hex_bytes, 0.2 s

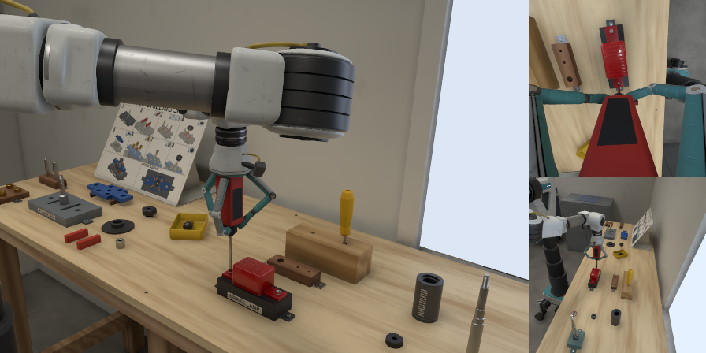R -59 448 922, 0 100 0, -97 0 -24, 26, tips 0 -18 166, 19 9 166, -15 11 166. Base. Camera 567, 1 32 95, 100 -2 0

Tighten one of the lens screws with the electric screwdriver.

7FB80080B800800800EED8007EF8127EF8097F8800800800800800800
